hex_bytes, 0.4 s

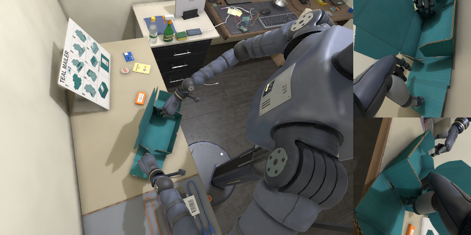R 25 892 457, -61 79 12, -19 0 -98, 0, tips 18 43 122, 23 55 125, 6 52 125, -12 50 121, -28 50 109. L -36 883 164, -25 97 6, 38 15 -91, 49, tips 15 -3 124, 15 -91 125, 6 -44 74, -10 -40 66, -22 -39 60. Base. Camera 1747, 11 90 43, 99 -12 0

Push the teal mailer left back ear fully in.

800800800800800800FFF80080080080080080080080080080080080080080080094A6808487EF8248B07DA800800800800800800800800800800800800800800800800800800
